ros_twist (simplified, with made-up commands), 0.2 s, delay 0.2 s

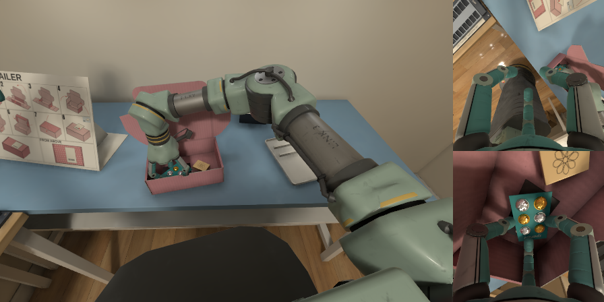R 513 57 22, 0 1 -100, -100 4 0, 46, tips 0 -33 146, 33 20 146, -19 12 143. L 458 298 345, 17 0 -98, 92 -34 16, 44, tips 0 30 147, 25 -15 147, -26 -15 147. Base. Head -15 46. Camera 102 -20 513, 67 -18 -72, -26 -97 0

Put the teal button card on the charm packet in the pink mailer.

right_twist: {linear: {x: 0.000, y: 0.000, z: 0.000}, angular: {x: 0.00, y: 0.00, z: 0.00}}
right_gripper: {position: 0.057}
right_thumb: {thumb_x: 0.000, thumb_y: -0.069, thumb_z: 0.013}
right_index: {index_x: 0.054, index_y: 0.034, index_z: 0.012}
right_middle: {middle_x: -0.063, middle_y: 0.036, middle_z: 0.012}
left_twist: {linear: {x: 0.000, y: 0.000, z: 0.000}, angular: {x: 0.00, y: 0.00, z: 0.00}}
left_gripper: {position: 0.044}
left_thumb: {thumb_x: 0.000, thumb_y: 0.000, thumb_z: 0.000}
left_index: {index_x: 0.000, index_y: 0.000, index_z: 0.000}
left_middle: {middle_x: 0.000, middle_y: 0.000, middle_z: 0.000}
cmd_vel: {linear: {x: 0.000, y: 0.000}, angular: {z: 0.00}}
head: {pan: 0.00, tilt: 0.00}
